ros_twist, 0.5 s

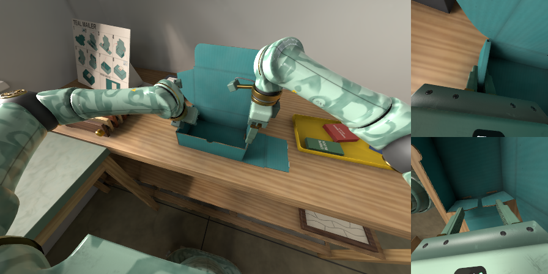R 529 -54 81, 1 1 -100, 100 -6 1, 72. L 568 173 36, 54 -4 -84, -7 -100 0, 9. Base. Head 14 50. Camera 202 18 409, 62 15 -77, 24 -97 0

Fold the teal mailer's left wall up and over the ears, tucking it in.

right_twist: {linear: {x: 0.000, y: 0.000, z: 0.000}, angular: {x: 0.00, y: 0.00, z: 0.00}}
right_gripper: {position: 0.073}
left_twist: {linear: {x: -0.001, y: 0.001, z: -0.010}, angular: {x: -0.01, y: 0.00, z: 0.00}}
left_gripper: {position: 0.006}
cmd_vel: {linear: {x: 0.000, y: 0.000}, angular: {z: 0.000}}
head: {pan: 0.00, tilt: 0.00}
